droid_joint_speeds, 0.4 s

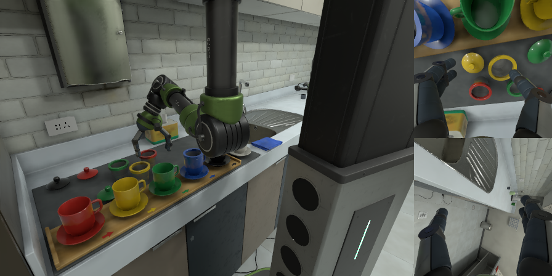R joints 34 -15 132 0 -98 0, 425 -456 253, 70 -48 -52, 43 -30 85, 126, tips 0 -75 146, 12 74 147, -12 74 147. L joints 9 -10 115 -40 -100 -103, 384 339 137, 0 -1 -100, -10 99 -1, 95, tips 0 57 145, 12 -55 147, -12 -56 147. Torso joints 799. Base. Camera -343 418 482, 85 -35 -39, -39 -92 -1

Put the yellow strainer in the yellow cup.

[0.01, 0.00, 0.00, 0.00, 0.00, -0.01, 0.00, 0.000, 0.000, 0.000, 0.000, 0.000, 0.000, 0.000, 0.000, 0.000, 0.24, 0.19, -0.39, 0.01, 0.03, 0.28, 0.24, 0.000, 0.000, 0.000, 0.000, 0.000, 0.000, 0.000, 0.000, 0.000, 0.000, 0.000, 0.000, 0.000]
